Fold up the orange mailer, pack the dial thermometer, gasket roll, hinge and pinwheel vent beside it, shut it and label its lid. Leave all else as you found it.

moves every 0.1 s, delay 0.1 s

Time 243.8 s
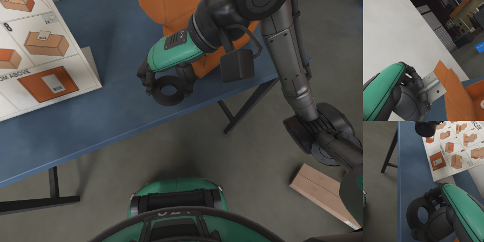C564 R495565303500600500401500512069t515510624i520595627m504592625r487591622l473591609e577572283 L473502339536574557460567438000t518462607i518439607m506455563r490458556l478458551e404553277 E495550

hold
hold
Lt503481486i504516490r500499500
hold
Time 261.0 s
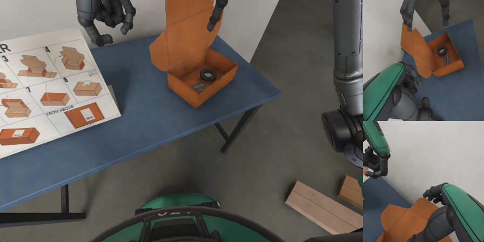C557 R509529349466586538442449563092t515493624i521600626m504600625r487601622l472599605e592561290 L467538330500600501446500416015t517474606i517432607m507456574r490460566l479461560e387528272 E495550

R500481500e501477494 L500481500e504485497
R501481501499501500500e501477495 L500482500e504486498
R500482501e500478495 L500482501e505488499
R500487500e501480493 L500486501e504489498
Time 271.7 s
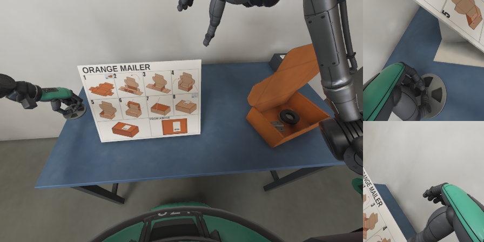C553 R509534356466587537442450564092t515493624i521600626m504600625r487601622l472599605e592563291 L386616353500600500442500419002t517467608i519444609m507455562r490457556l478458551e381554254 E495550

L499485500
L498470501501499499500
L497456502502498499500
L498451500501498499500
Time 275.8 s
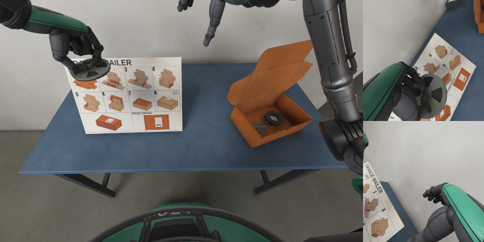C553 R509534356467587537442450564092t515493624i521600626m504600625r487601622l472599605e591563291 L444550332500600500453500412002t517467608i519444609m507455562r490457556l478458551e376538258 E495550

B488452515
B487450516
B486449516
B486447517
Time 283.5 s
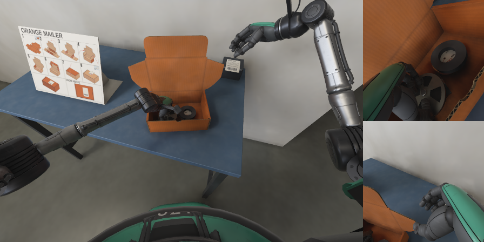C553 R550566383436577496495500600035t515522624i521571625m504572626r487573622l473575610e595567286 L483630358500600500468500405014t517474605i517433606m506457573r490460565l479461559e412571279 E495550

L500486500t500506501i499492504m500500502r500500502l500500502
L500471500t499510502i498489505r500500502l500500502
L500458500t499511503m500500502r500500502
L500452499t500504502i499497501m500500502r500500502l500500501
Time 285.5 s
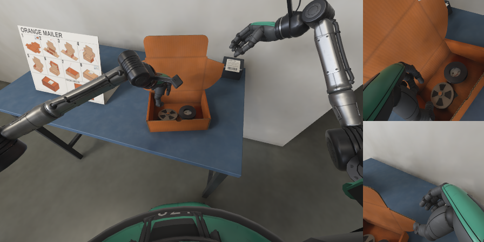C553 R550566383436577496495500600035t515522624i521571625m504572626r487573622l473575610e595567286 L484596352500600500468500405037t518486620i517415623m505453597r490462582l480464568e405560281 E495550

Lt498512499m500462508r499450519l492437517
Lt499505498i502498499m500483499r501473501l497461498
Lr501487498l501486495
Ll500494497
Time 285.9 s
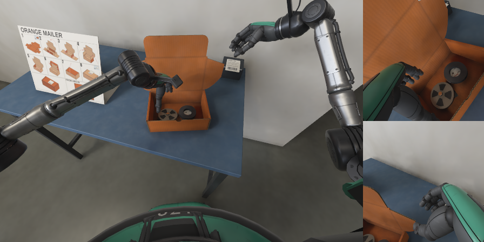C553 R550566383436577496495500600035t515522624i521571625m504572626r487573622l473575610e595567286 L484597352500600500467500405096t516510623i521397625m504398626r487402623l472401605e405560281 E495550

hold
Ll499496498
L499499500t500494502i500499500m500503501r500501500l500502501
L491491496501498496500t500486502i500505500m500508500r500507500l500507504
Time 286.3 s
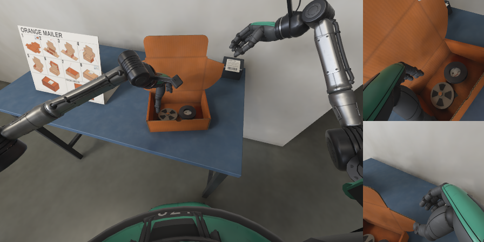C553 R550566383436577496495500600035t515522624i521571625m504572626r487573622l473575610e595567286 L484596352500600500468500405096t515512622i521398626m504394625r487393622l472396603e405560281 E495550

L481479491502496491500t500482502i500509500m500513501r500512500l501508504
L472469488502493487500i500511500m500512500r500511500l500507503
L465463488502492485500t499490500i500510500m500512500r500511500l501509503
L461462492503491484500t499489500i500510500m500512500r500511500l500508502
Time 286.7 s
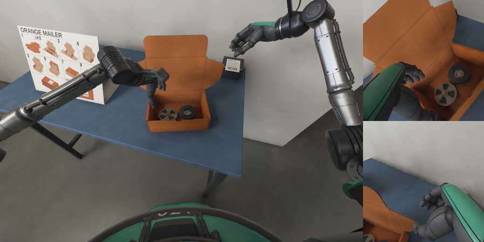C553 R550566383436577496494500600035t515522624i521571625m504572626r487573622l473575610e595567286 L477589348511599503474505404073t516495625i521407626m504406626r487404622l472404607e397559275 E495550

L460464497502491483500t500488500i500510500m500512500r500511500l500511502
L459467506501491483500t500490500i500510500m500512500r500511500l500513501
L459470516500491484500t500492500i500511500m500511500r500512500l500512500
L461476528499491485500t500498500i500505500m500506500r500507500l500504500e491488490
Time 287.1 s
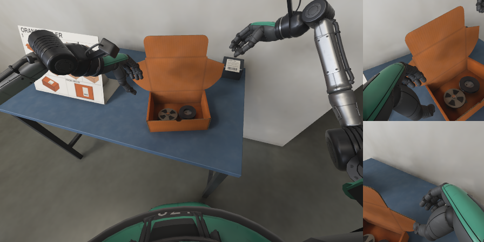C553 R550566383436577496494500600035t515522624i521571625m504572626r487573622l473575610e595567286 L461573348535593509489514402047t515483625i521420626m504421626r487418622l472418610e383553260 E495550

L465484538497492485500t500498500i500505500m500503500r500506500l500503500
L471491545494494486500t500496499i500504499m500502499
L477498549492496487500t500499500i500502500m500501500l500500499
L484501544493498489500t500499500l500501500
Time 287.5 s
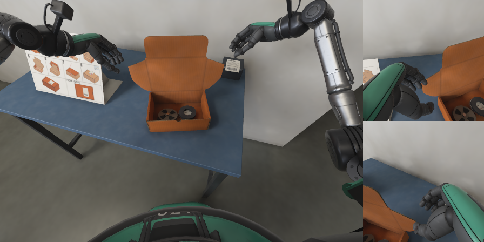C553 R550566383436577496495500600035t515522624i521571625m504572626r487573622l473575610e596567286 L446565363554584510503510401036t515479625i521428626m504428625r487427622l472425609e383551261 E495550

L491503534494499492500
L496502520497500496500
L500501507499500498500
hold
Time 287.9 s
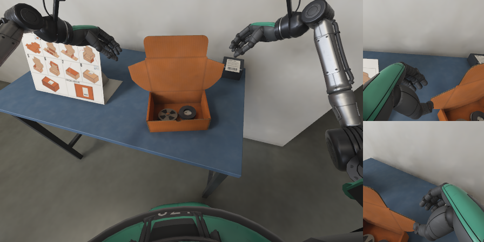C553 R550566383436577496495500600035t515522624i521571625m504572626r487573622l473575610e595567286 L441565377564577503505500400035t515478625i521428626m504428626r487427622l472426609e391552272 E495550

hold
R490511499500501500500t500502500i500499500m500498500r500498500 L509511500500499501500t500498500i500502500m500502500r500502500l500501500
R481523498500502500500t500504500l500497500 L519523500500498501500t500495499i500504499l500502500
R477529498t500510498i500495499m500497499 L524529500t500499500i500502500
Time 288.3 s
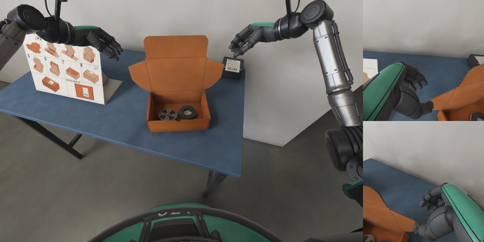C553 R548568383436577497495500600034t515522624i521571625m504571625r487572622l473575610e595568286 L443567378564576503506500400034t515477625i521428626m504429626r487428622l472426609e392553273 E495550

R477528498500501500500t500503500i500496500m500496500r500496500l500497500 L525528500500499500500t500497500i500504500m500503500r500503500l500502500
R480524498t500503500i500496500m500495500r500494500l500496500 L521524501t500496500i500505500m500505500r500506500l500505500
R484518499i500497500m500496500l500495500 L516519501i500506500m500506500
R491510499t500502500i500496500m500495500r500494500l500495500 L509510500t500495500i500506500m500506500r500506500l500505500
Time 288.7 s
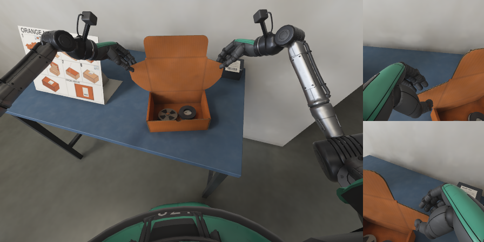C553 R539579382436577498497500600024t515528624i521567625m504567625r487568622l473571610e592574283 L453579378564577504507499400026t515474624i521433626m504432626r487432622l472429609e395559273 E495550

Rt500503500i500496500m500495500r500494500l500495500 L503503500t500496500i500506500m500506500r500506500l500506500
Ri500496500m500495500r500494500l500494500 Lt500496500i500506500m500506500r500506500l500506500
R500500500t500503500i500496500m500495500r500494500l500494500 Lt500496500i500506500m500506500r500506500l500506500
Rt500503500i500496500m500495500r500494500l500494500 Lt500496500i500506500m500506500r500506500l500506500
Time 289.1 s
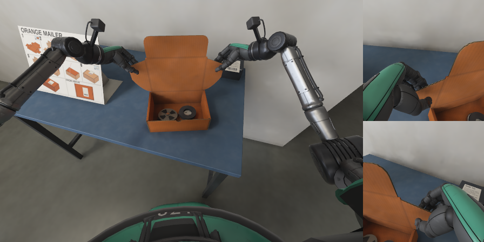C553 R537582382436577498497500600016t515531624i521562625m504561625r487560622l473564610e591575282 L455582379564577505508500400013t515468624i521441626m504440626r487440622l472437610e396560274 E495550

R500499500t500503500i500496500m500495500r500494500l500494500 Lt500496500i500507500m500506500r500506500l501506500
Rt499504500i500496500m500495500r500494500l500494500 Lt500495500m500506499r500506499l501506500
R500499499500501500500t499504500i500496500m500495500l500494500 L500500499500499500500t500495500i500504499l500505500
R500500497500505500500t500504500i500496500m500496500 L501500497501495500500t500499500i500504499m500501500r500504500l500504500
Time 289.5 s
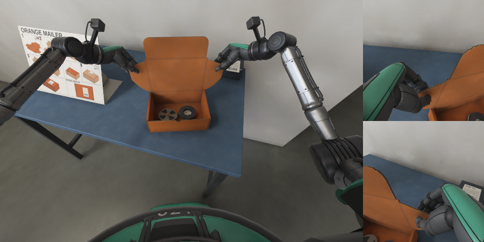C553 R537582382436577498497500600007t515534624i521557625m504555625r487553622l473556610e591575282 L455582379564577505508500400002t515464625i521447626m504447626r487447622l473444610e396560273 E495550

R500500495500509500500t500504500i500495500m500497500 L501500495500491500500t501488495i500508497m500503498r501502499l500506500
R499500493500513500500t500501500m500499500r501498499 L501500492500487500500t503476490i499514495m500506497r501503499e491499491
R499500491500517500500t501512496i500496498m500496498r501496498l500497500 L502500491500483500500t504469484i498517492m501508495r501505498e492500491
R498500490500518500500t503523490i499491495m501493496r501495498 L503499491500481500500t504470485r501505498
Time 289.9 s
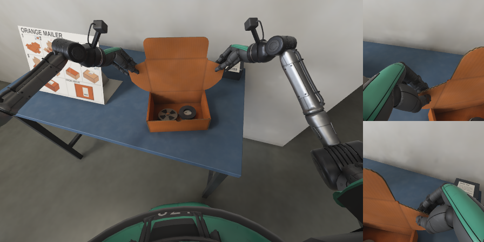C553 R537582381436577506509500600001t515536625i521552625m504552626r487552623l473553610e592577279 L455582377563577513520500402000t515463624i522450626m504448625r487448622l472450610e394560271 E495550

R497500491500518500500t504530485i499488493m501491495r501494497 L504499491500481500500i497517492m501508496r501506497
R496500491500518500500t504528486 L505499491500482500500t504471486
R495499491500519501500t504528487i500487494m501490495r501493497l500499499 L506499492500482499500
R495499491500519501500 L507499492500481499500
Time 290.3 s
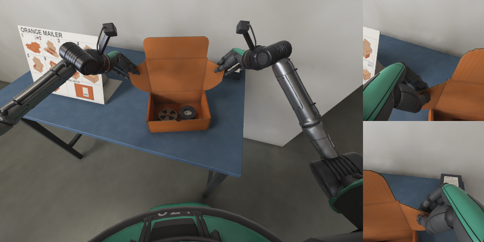C553 R536582378441577523536500593000t515539623i520551624m504552626r487552622l473550610e591581274 L456582374556577530546500411000t515461624i521450626m505448625r487448622l472451610e393562268 E495550

R494499492500519500500r501494497 L508499492500481500500
R493499492500517500500i496488494 L508499493500483500500
R491499492500515501500 L509499493500485499500e513506509
R489499491500513501500 L512499492499487499500
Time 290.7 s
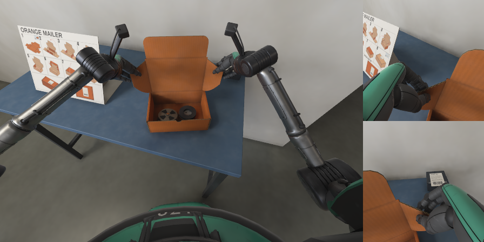C553 R535582375449577539560499580000t516539624i525550624m505551625r487551622l473549609e585586272 L458582371547577544568501427000t515461624i521449626m505449625r487448622l472451610e398567269 E495550

R487499491500510500500 L515498492499490500500
R484499491500508500500i495486493r501497499 L518499492500492500500i497520490r501503499
R482499493500508501500 L519499494500492500500
R481500495499508500500i496483492 L520499497500493500500
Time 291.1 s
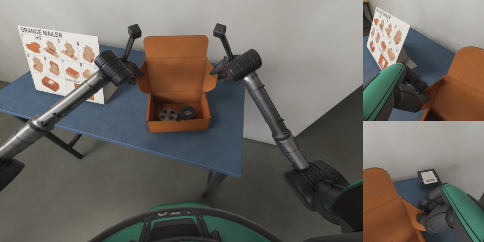C553 R531582372456577547573499568000t517540623i523553625m505550625r488548620l473549609e579588272 L462582369538576552580500440000t517461624i522447627m505450625r488452620l472451610e403569273 E495550

R481500497499507500500e483500509 L520499499500494500500
R481501499499504501500t500526488i499483493 L519499501499496499500t501472487i497523490m499505498
R480500499501500501500t498527487 L520500501500499499500t500472486i497524490m500507496
R485504491504498501500 L516504492503501499500
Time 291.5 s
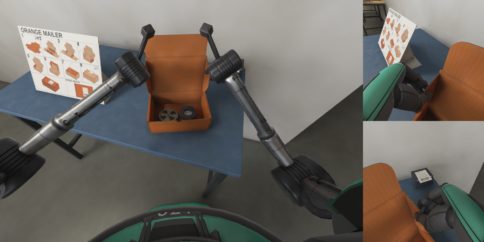C553 R527582371464577553582499557000t522541623i526558626m505550625r488547620l473549609e572589276 L466581368530577556587501451000t520459623i522443627m505449625r489453620l472451610e411571277 E495550

R492510482507497502500t497524488m500489494 L510510482507503499500
R496517474511496502500 L508517474511504499500t498477488i500528489m500511494e484511477
R497523469514496502500 L507523470514504499500
R497529470515496502500e528507453 L506530470514504500500
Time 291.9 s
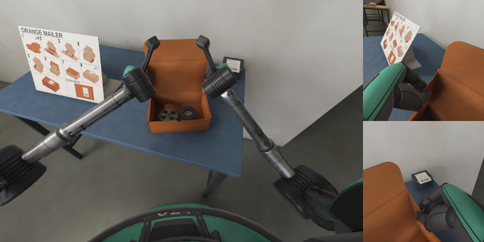C553 R525584365464570562583492556000t521543623i522560627m504552626r488547620l473549609e575592268 L468583363529570566588508453000t520457622i520440628m504447626r489453620l472451610e409574273 E495550

R498532474514495501500 L505533474513505500500t498476488m502508496
R500530481510494500500 L503531481510506501500
R501525489507494500500 L501526489507506501500
R499517495503495500500 L501517496
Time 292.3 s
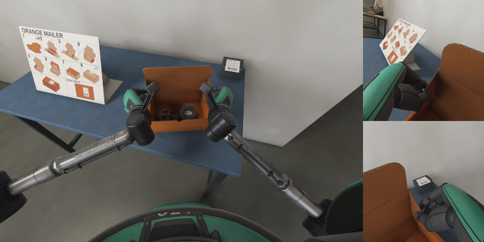C553 R527594355462554575581480555000t521543623i522560627m504552626r488547620l473549609e586594250 L468593352530554579586520454000t521458623i521441628m504448625r489453620l472451610e402579261 E495550

L502510500499503500500
hold
hold
R497508500 Lt498480491i498521493m500507497
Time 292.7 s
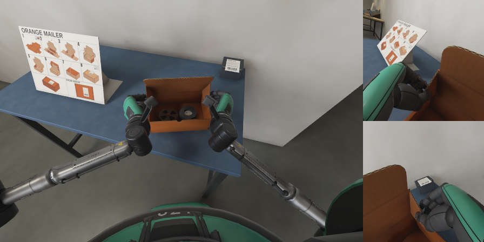C553 R527596353460550577580477556000t520542623i522559627m504552626r488547620l473549609e588593246 L468596350531550581585522453000t521458623i521441628m504448626r489453620l472451610e401579258 E495550

R497510499 Lt499493498i500507498m500502499
L503505503t500501500i500499500m500499500
R496507501 Li501499500m500498500r500498500l500498500
Lt500501499i500499500m500497500r500497500l500497500
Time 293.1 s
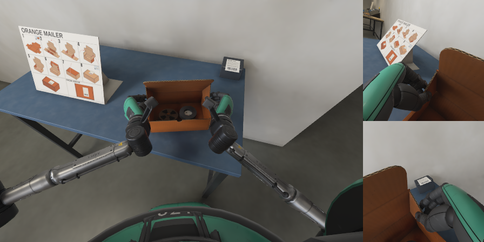C553 R527598352460550577580477556000t521542623i522559627m504552626r488547620l473549609e589593245 L468596350532551580585522452000t520459624i521440628m504448626r489453620l472451610e401579258 E495550

R497506501 Lt500502500i500499500m500497500r500496500l500496500
Lt499506500i500493500m501493500r500492501l500494500
L500500501t498505501i500494499m500496500l499493500
L497495492t497510501i500495497m500492500r499491501l499488500
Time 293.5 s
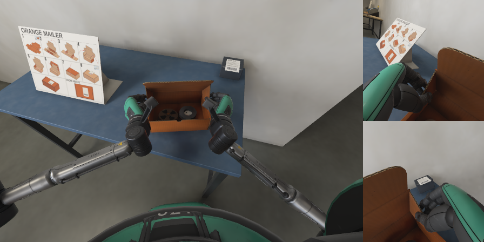C553 R527598352460550577580477556000t521542623i522559627m504552626r488547620l473549609e589593245 L468597350533552579585521451007t520462623i521436628m504444626r489448620l472447610e401579258 E495550

L493489483500501501500t496505501i500502496m500498500l500492500e487492493
L491489485502505504500t497509501i500499498m500493500r499491501l500493500
L492493492504511506500t498512500i500494500m500490500r500487500l500491500
L493496498505514507500t499516500i500488501m500486500r500488500l500488500
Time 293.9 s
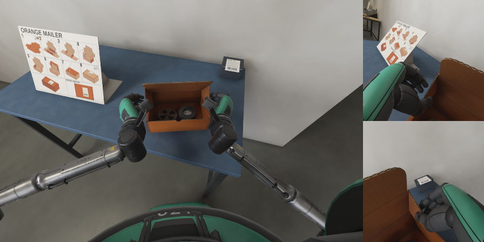C553 R527598352460551576579478557000t520542623i522559626m504552626r488547620l473549609e589593245 L466593344534552579582524449020t516471624i521434625m504438626r488438621l472436610e396576255 E495550

L494498502506516508500t499518500i500485501m500485500r500485500l500483500
L494499503506516508500t499518500i500484500m500483500r500485501l501482500
L494499503506516508500t500518500i500483500m500481500r500483501l501483498
L495498503506516508500t500517500i500483500m500481500r500483500l501486496
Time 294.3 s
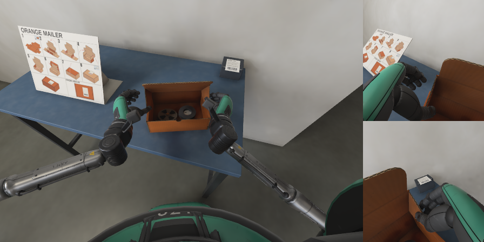C553 R527598352460551576579478557000t520542623i522559626m504552626r488547620l473549609e589593245 L464592344545550574565538435058t515491625i521417626m504419626r488420622l472417610e387567250 E495550

L495498503506516508500r500485499l500490496
L494498504506516508500t500504499l500492496
L494498504506516508500
Rm501488493 L495498503506516508500e492484496
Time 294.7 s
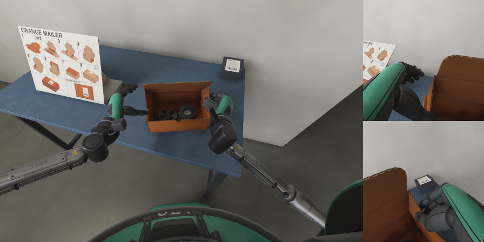C553 R527598352460551576579478557000t520542623i522559626m504552626r488547620l473549609e589593245 L463591345556550566543551425092t515507624i521400626m504401626r488401622l472402606e381560246 E495550

L495498503506516508500
L495498504506515508500
Rt497524488i498483493m498486492 L497498503505514507500
L499498502504511505500e501507493
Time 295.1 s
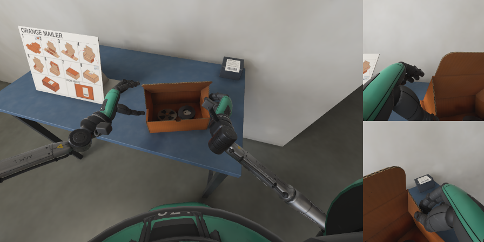C553 R527599352460551576579478557000t523542623i522557626m507552626r488547620l473549609e589593245 L461590346564552556517562423091t515506624i521400626m504400626r488400621l473403606e378554244 E495550

L498499501503507503500e504516488
Rt495525488i498486495m496485491 L497501500
hold
hold
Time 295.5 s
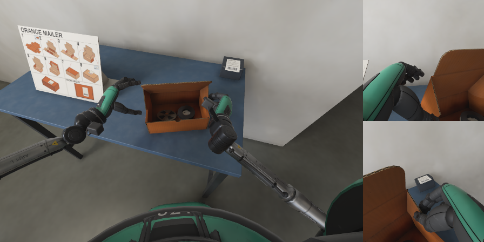C553 R527599352460552576579478557000t523541623i522556626m508552626r488547620l473549609e589593245 L460590346568553551505566425091t515506624i521400626m504400626r488400621l473403606e379558241 E495550

Ri499485493m499487492 L500500500500500500500
hold
Rm500491495
Rt495525487i498485494m502497499
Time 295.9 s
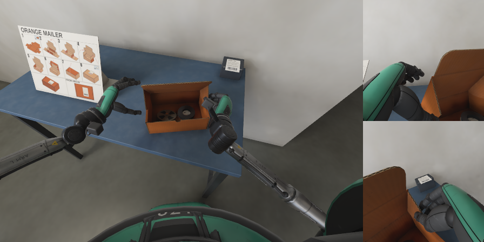C553 R527599352459551576579478557000t522541623i522556626m502548623r489547620l473549609e589593245 L460590346567553551505566425091t515506624i521400626m504400626r488400621l473403606e379558241 E495550

hold
hold
Rt495524488i498484494m501493497 L507506504501499500500
L513512508
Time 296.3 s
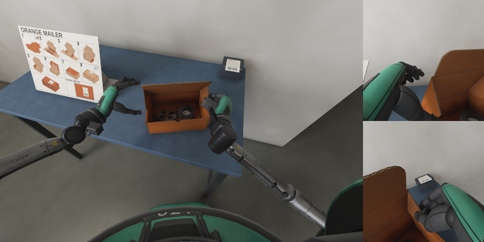C553 R527599352459552575579478558000t523542623i522557626m503550625r489547620l473549609e589593245 L460590346567553551505566425091t515506624i521400626m504400626r488400621l473403606e379558241 E495550

L515515509501498500500
L514515509502498501500t500495501i500502500m500502500r500503500l499504502
L513514508t500493501i500504500m500504500r500505500l499505502
Rt494524488i499483493m502494497 L511512507501499500500r500505500l499505502
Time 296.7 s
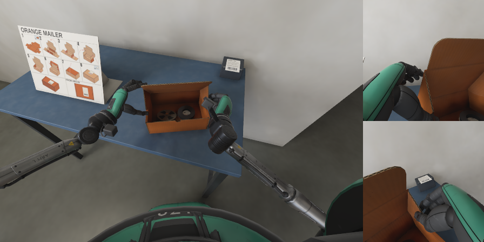C553 R527599352459552575579478558000t522542623i521557626m503549625r489547620l473549609e589593245 L466595350566552554507567426090t515506624i521401626m504400626r488400621l473404606e384566244 E495550

L506507504t500496500i500503500m500504500r500505500l500504501
Rt496518492i499487495m501495497 L502502501500499500500t500497500i500503500m500504500r500505500l500507501
Rt498507498i500496499m500498499 L500500500t500497500i500498500m500504500r500505500l500507501
Rt500499500i500501500m499500500 Lt500496500m500504500r500505500l500506500
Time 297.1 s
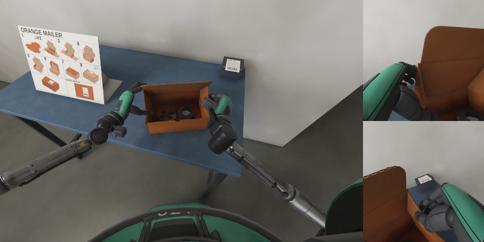C553 R527599352459552575579478558000t522542623i521557626m504550625r489547620l473549609e589593245 L469599352565552555507568427078t515499625i521405626m504406626r488407621l472411609e387570246 E495550

Rt500499500i500501500m499501500r500502500l500502500 Lm500505500r500505500l500505500
Rt499499500i499502500m499502500r500503500l500503500 Lt500497500i500499500m500500499r500505500l500505500
Rt499498500i499502500m499503500r500503500l500504500 Lt500497500i500499500r500505500l500505500
Rt498494500i500505499m500507500r500508501l499507500 Lt500497500m500499500r500505500l500505500
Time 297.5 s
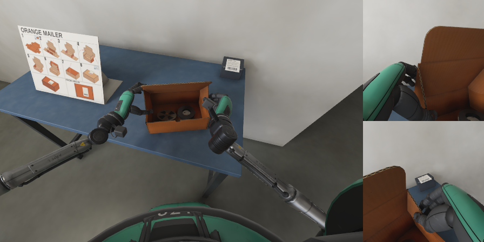C553 R527599352459552575579478558000t523540623i521559626m503551625r489548620l473551609e589593245 L469599352565552555508568427075t515495625i521402626m504408626r488413621l472419609e387570246 E495550

Rt495486500i500509499m500512500r500513501l499516500 Lt500497500i500499500r500505500l500505500
Rt494486501i500510499m501513500r499517501l499515501 Lt500497500r500501500l500505500
Rt495491501m501512501l500511501 Lt499500500r500494500l500498501
Ri500503500r499508501l501507500 Lt500489499i500506501m500504499l500481499
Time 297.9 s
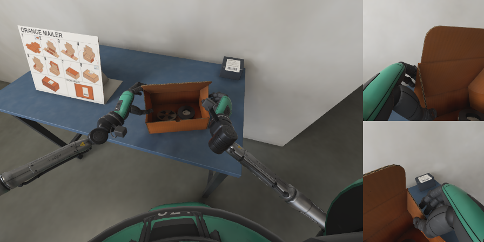C553 R527599352459552575579479558022t519528624i521567625m503562625r488561621l472565609e589593245 L469599352565552555508568427074t515492625i521400626m504407626r487415621l472426609e387570246 E495550

Rt498499500 L500500500t501477497i499513502m500507499
Rr500502500 Lt502469495i499517502m500510499
Ri500499500 Lt501474496m500511500r500502500
Lt501474495i500518500m500515499r500505500l500502501
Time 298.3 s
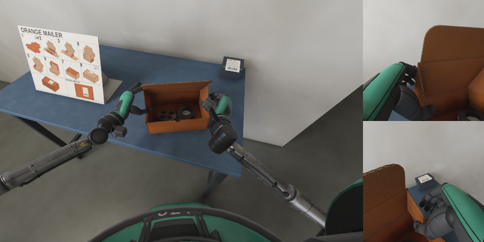C553 R527599352459552575579479558030t515525624i521570625m504569626r487569622l473572609e589593245 L469599352565552555508568427063t516484624i520405626m504407625r487409621l472408608e387570246 E495550

hold
Li500515500r500504500
Lt500475495m500516498r500504500
hold
Li500515501r500502500
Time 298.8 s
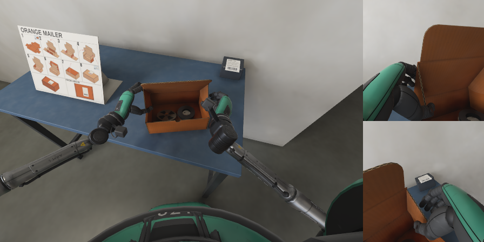C553 R527599352459552575579479558030t515525624i521569625m504569626r488570621l473572609e589593245 L469599352565552556508568427060t517482623i520407625m504408625r487413621l472410609e387570246 E495550

R500498499t500497500i500503500m500503499r500503500l500503500
R504490493499497500500t500493500i500506500m500506499r500506500l500506500
R510483488499495498500t500497500i500502500m500502500r500502500l499502500e524486496 Lt498476495
R517486491496494494500t500494500i500506500m500506500r500506500l499506500
R523494497492494490500t500490500i500510500m500510500r500510500l500507500
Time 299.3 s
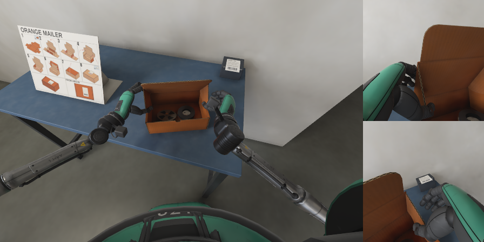C553 R529595349457553573576478561039t515520624i521574625m504574625r487574621l473576609e594590244 L469599352565552556508568427060t516482623i521407625m504408625r487413621l472410609e387570246 E495550

R524499503490494488500m500510500
R524499506489494487500l501504500
R520495509488493487500l500503500
R516489511488492488500l500503500
